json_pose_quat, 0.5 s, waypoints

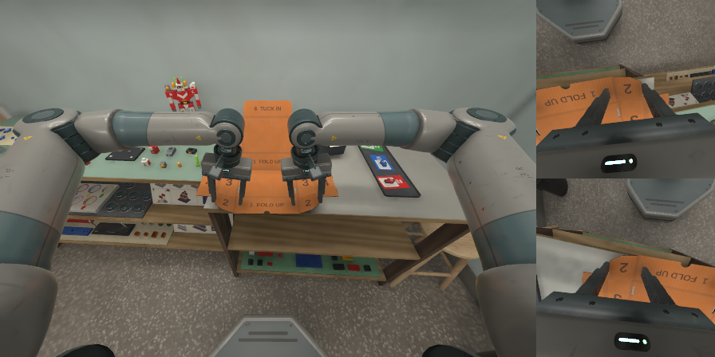R 500 -125 35, -1 -17 -99, 2 99 -17, 75. L 502 134 35, -1 17 -99, 0 99 17, 75. Base. Head 0 45. Camera 136 0 497, 71 0 -71, 0 -100 0
{"right": {"position": [0.500, -0.125, 0.035], "rotation": [0.003, -0.009, -0.996, 0.086], "gripper": 0.075}, "left": {"position": [0.502, 0.134, 0.035], "rotation": [0.003, -0.002, -0.996, -0.084], "gripper": 0.075}, "base": [0.000, 0.000, 0.000], "head": [0.001, 0.784]}

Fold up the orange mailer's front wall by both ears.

{"right": {"position": [0.499, -0.129, 0.038], "rotation": [0.000, -0.006, -0.999, -0.053], "gripper": 0.072}, "left": {"position": [0.501, 0.139, 0.039], "rotation": [0.002, -0.004, -0.999, 0.051], "gripper": 0.072}}
